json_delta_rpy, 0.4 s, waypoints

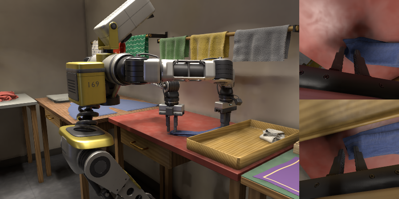R 535 -233 785, 0 0 -100, -100 -1 0, 22. L 291 -120 784, 0 0 -100, 57 -82 1, 22. Base. Camera -410 -961 1130, 56 81 -18, 82 -57 -2

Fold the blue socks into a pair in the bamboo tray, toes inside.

{"right": {"position": {"x": 12.2, "y": -0.4, "z": 0.1}, "rotation": {"roll": 0.0, "pitch": -0.1, "yaw": 0.0}}, "left": {"position": {"x": -8.4, "y": 12.9, "z": 0.1}, "rotation": {"roll": 0.1, "pitch": 0.0, "yaw": 0.0}}}
